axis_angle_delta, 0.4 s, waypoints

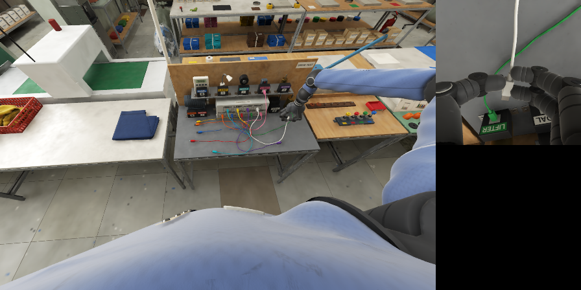R 802 -565 64, 11 -5 -99, 37 93 -1, 6, tips 0 -15 159, 15 12 160, -15 14 160. Base. Camera 125 -14 879, 52 -3 -85, -6 -100 -1

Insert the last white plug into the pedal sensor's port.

position: 4.8 4.1 -2.3; rotation: 0.01 -0.02 1.00 21.4; gripper: 0.0; thumb: 0.0 1.5 -0.9; index: 0.0 -1.0 -0.6; middle: 0.0 -1.3 -0.6
base: 0.0 0.0 0.0
